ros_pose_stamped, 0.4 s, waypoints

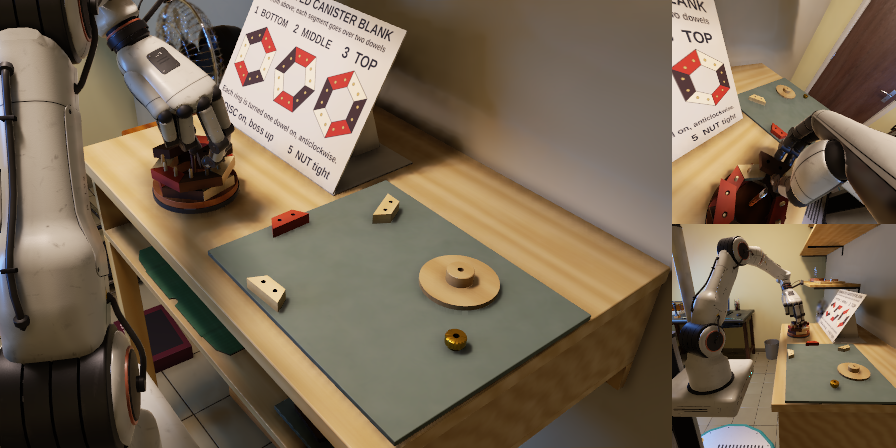R 420 422 108, 16 3 -99, 24 -97 1, 21, tips 21 45 176, 33 88 178, 8 88 177, -14 61 79, -31 59 72. Base. Camera -11 -499 661, 50 65 -57, 80 -60 2
pose: {position: {x: 0.4205, y: 0.4217, z: 0.1080}, orientation: {x: -0.989, y: -0.122, z: -0.081, w: 0.007}}
gripper: {position: 0.0213}
thumb: {thumb_x: 0.0210, thumb_y: 0.0454, thumb_z: 0.1756}
index: {index_x: 0.0334, index_y: 0.0879, index_z: 0.1776}
middle: {middle_x: 0.0084, middle_y: 0.0881, middle_z: 0.1772}
ring: {ring_x: -0.0140, ring_y: 0.0613, ring_z: 0.0794}
little: {little_x: -0.0312, little_y: 0.0593, little_z: 0.0722}
base: {forward: 0.0000, left: 0.0000, turn_left: 0.000}

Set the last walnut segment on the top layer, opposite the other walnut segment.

pose: {position: {x: 0.4205, y: 0.4235, z: 0.1007}, orientation: {x: -0.989, y: -0.122, z: -0.088, w: 0.002}}
gripper: {position: 0.0067}
thumb: {thumb_x: 0.0222, thumb_y: 0.0566, thumb_z: 0.1721}
index: {index_x: 0.0327, index_y: 0.0821, index_z: 0.1758}
middle: {middle_x: 0.0082, middle_y: 0.0824, middle_z: 0.1752}
ring: {ring_x: -0.0142, ring_y: 0.0617, ring_z: 0.0791}
little: {little_x: -0.0306, little_y: 0.0593, little_z: 0.0723}
base: {forward: 0.0000, left: 0.0001, turn_left: 0.000}
